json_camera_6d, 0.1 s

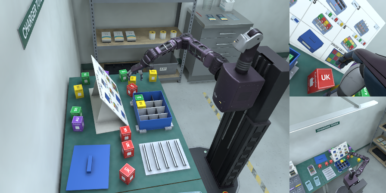R -62 -115 1469, -9 77 64, -99 -2 -11, 65, tips 12 0 105, 20 78 106, 5 79 105, -8 34 55, -18 33 50. Base. Camera 998, 6 -76 -65
{"arm": {"position": [-0.062, -0.115, 1.469], "rotation": [0.071, 0.642, -0.763, -0.993, -0.024, -0.112], "gripper": 0.065, "thumb": [0.012, 0.000, 0.105], "index": [0.020, 0.078, 0.106], "middle": [0.005, 0.079, 0.105], "ring": [-0.008, 0.034, 0.055], "little": [-0.018, 0.033, 0.050]}, "base": [0.000, 0.000, 0.000]}

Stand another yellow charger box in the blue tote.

{"arm": {"position": [-0.076, -0.148, 1.507], "rotation": [0.004, 0.649, -0.760, -0.996, -0.064, -0.061], "gripper": 0.066, "thumb": [0.013, 0.000, 0.105], "index": [0.020, 0.078, 0.106], "middle": [0.005, 0.079, 0.105], "ring": [-0.008, 0.033, 0.055], "little": [-0.017, 0.033, 0.050]}, "base": [0.000, 0.000, 0.000]}
